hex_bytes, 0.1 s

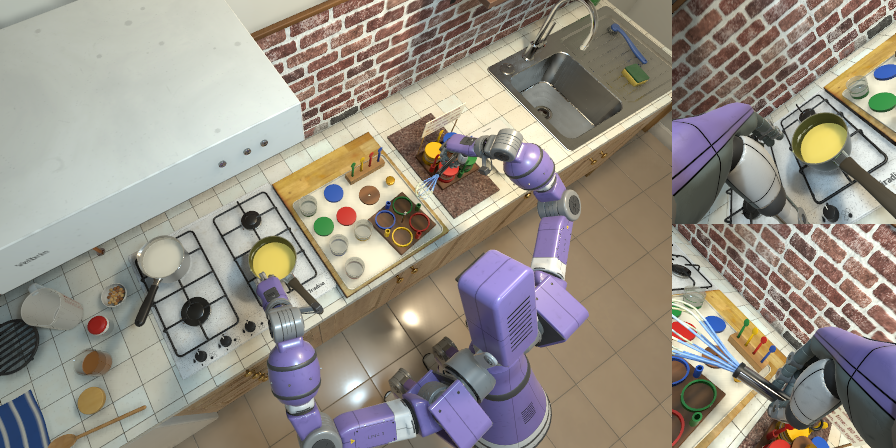R 364 1109 693, -5 100 4, -76 -7 64, 10, tips 17 32 125, 24 58 126, 7 58 125, -10 43 56. L -152 1108 261, -4 100 6, 50 7 -86, 96, tips 15 12 123, 21 -106 124, 4 -106 125, -13 -107 122. Base. Camera 1411, 1 92 40, 100 -1 0

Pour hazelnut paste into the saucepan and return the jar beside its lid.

800800800800800800FFF8008008008008008008008008008008008008008008008008008000008008008008008008008008008008008008007F78E57F5
